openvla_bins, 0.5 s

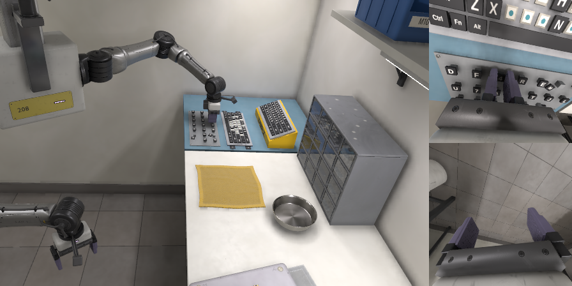R -422 340 1038, -9 83 55, -79 28 -55, 94. L -11 -117 1639, -9 83 56, 9 56 -82, 15. Camera 1591, 9 -83 -55

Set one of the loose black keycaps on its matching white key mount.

128 128 128 128 128 128 255 141 118 125 128 128 128 0
